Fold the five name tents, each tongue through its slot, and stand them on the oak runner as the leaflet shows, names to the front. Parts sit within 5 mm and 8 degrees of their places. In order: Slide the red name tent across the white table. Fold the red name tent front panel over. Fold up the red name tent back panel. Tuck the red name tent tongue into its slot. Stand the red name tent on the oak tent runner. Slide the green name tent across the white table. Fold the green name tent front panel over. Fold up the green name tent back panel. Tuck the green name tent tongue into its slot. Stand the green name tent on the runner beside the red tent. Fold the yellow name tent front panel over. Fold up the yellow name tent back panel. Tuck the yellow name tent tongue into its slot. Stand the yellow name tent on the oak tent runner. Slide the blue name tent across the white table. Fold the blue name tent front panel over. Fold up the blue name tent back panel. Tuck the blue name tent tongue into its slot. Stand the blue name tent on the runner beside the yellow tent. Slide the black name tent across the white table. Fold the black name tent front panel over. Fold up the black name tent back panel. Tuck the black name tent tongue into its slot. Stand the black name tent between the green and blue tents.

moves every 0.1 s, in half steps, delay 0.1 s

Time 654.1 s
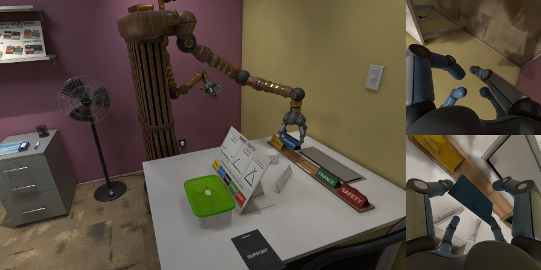C525 R637674590500600501531501405125t500427679i570500679m500572679r431500678e567591665 L528669819547580463414551499015t500500679i535500632m500465632r466500632e430638767

R523560508506500487500m500497500
R509566504503500493500i499500500m500496500r501500500e496512476
R500550500t500503500
R497518501
hold
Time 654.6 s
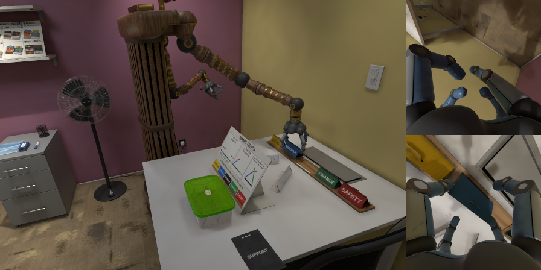C525 R641689591507600505531502405125t500428679i570500679m500572679r431500678e566594661 L528669819547580463414551499015t500500679i535500632m500465632r466500632e430638767

R497496501t500502500
Rm500497500r499500500
R497502501i501500500
R496510500m500498500
R494514499t500501500
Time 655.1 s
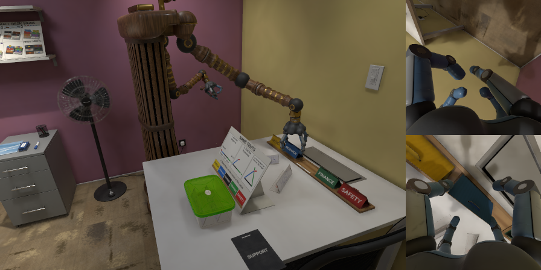C525 R641690591507600505531502405125t500428679i570500679m500572679r431500678e565594661 L528669819547580463414551499015t500500679i535500632m500465632r466500632e430638767

R496514500t500502500m500497500
R497510501i499500500m500496500r501500500
Rt500503500i498500500m500495500r502500500
hold
hold
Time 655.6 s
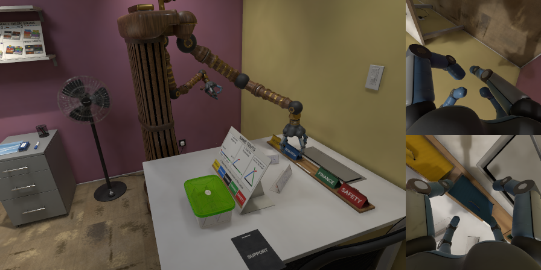C525 R641693591508600505531502405125t500427679i569500679m500572679r432500678e565595660 L528669819547580463414551499015t500500679i535500632m500465632r466500632e430638767

Rm500497500r499500500
Rt500502500i501500500
Rm500498500
R495496502
Ri501500500r499500500
hold
Ri501500500
hold
Rt500501500m500498500
Rm500499500
Rt500499500m500501500
Rt500498500i501500500m500502500r498500500
Rt500498500i503500500m500502500r497500500
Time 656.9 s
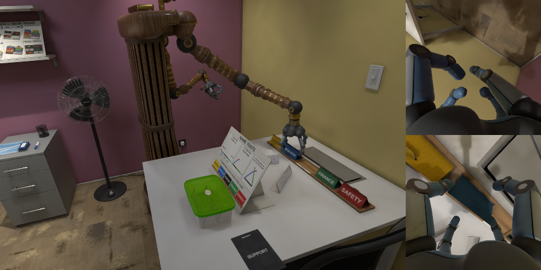C525 R640693591507600505531502405127t500426679i570500679m500573679r431500678e565595660 L528669819547580463414551499015t500500679i535500632m500465632r466500632e430638767

Rt500497500i504500500m500503500r496500500
Rt500499500i505500500m500502500r495500500
Ri503500500
hold
hold
R497494501
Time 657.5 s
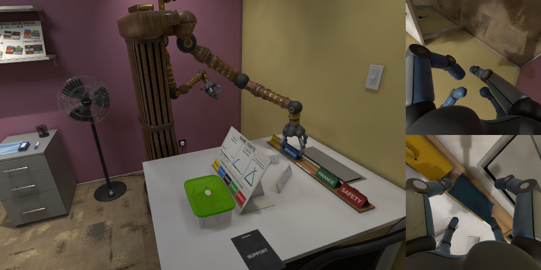C525 R640693591507600505531502405131t500424679i575500679m500575679r425500678e565595660 L528669819547580463414551499015t500500679i535500632m500465632r466500632e430638767

R497484501
R497468501
R497452501
R497438501
R499424502e518472519
